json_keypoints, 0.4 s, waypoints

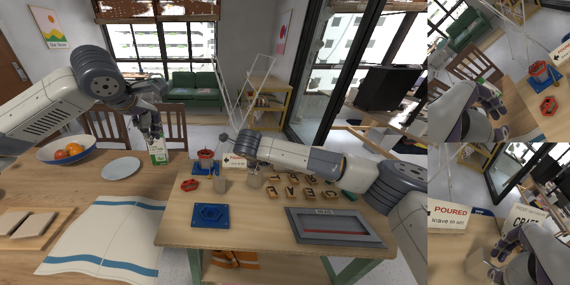R 624 -125 944, 7 -5 -100, 80 -59 9, 17, tips 15 31 124, 24 63 125, 6 63 126, -10 40 66, -21 39 59. L 536 217 1128, 0 0 -100, -100 0 0, 15, tips 15 -32 124, 24 -62 125, 6 -62 126, -10 -40 66, -21 -39 59. Camera 139 6 1368, 85 6 -53, 7 -100 0
{"right": {"points": [615.5, -118.9, 1063.2, 609.9, -114.0, 942.1, 639.1, -135.8, 945.3], "thumb": [14.7, 31.0, 124.5], "index": [23.5, 62.5, 125.3], "middle": [6.0, 62.7, 125.6], "ring": [-10.0, 40.1, 66.4], "little": [-21.0, 39.0, 59.3]}, "left": {"points": [535.8, 217.3, 1248.0, 518.1, 217.2, 1128.0, 553.4, 217.2, 1128.0], "thumb": [15.2, -31.8, 124.2], "index": [23.6, -62.3, 125.1], "middle": [5.8, -61.9, 125.5], "ring": [-10.1, -39.8, 66.1], "little": [-21.1, -39.1, 59.3]}}

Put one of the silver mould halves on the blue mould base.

{"right": {"points": [615.5, -118.4, 1042.0, 610.0, -113.6, 920.9, 639.0, -135.1, 924.1], "thumb": [14.8, 31.5, 123.9], "index": [23.5, 62.3, 124.9], "middle": [6.0, 62.5, 124.9], "ring": [-10.2, 40.4, 66.2], "little": [-21.4, 39.0, 60.1]}, "left": {"points": [535.8, 217.3, 1248.0, 517.9, 217.1, 1128.1, 553.7, 217.1, 1128.0], "thumb": [15.3, -31.7, 124.2], "index": [23.7, -61.9, 125.3], "middle": [5.8, -62.1, 125.6], "ring": [-10.2, -39.8, 66.7], "little": [-20.7, -39.1, 59.3]}}
